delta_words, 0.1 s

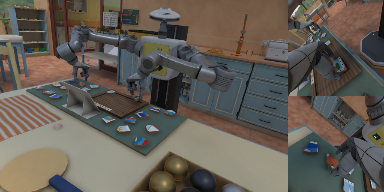R -388 394 1176, 2 100 2, 56 -3 83, 38, tips 12 13 134, 16 89 135, 7 47 80, -11 44 71. L -13 379 940, 5 100 -4, 73 -6 -68, 33, tips 13 -14 134, 17 -78 135, 7 -48 68, -11 -47 60. Base. Camera 444, 3 37 93, 100 -8 0

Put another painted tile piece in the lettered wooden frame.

R down 4 tipaway 0 open 1t500500500i500500500m500500500r500500500 L left 4 down 8 away 3 ccw 2 close 15t501486499i501513498m500500500r500500500 B500500500
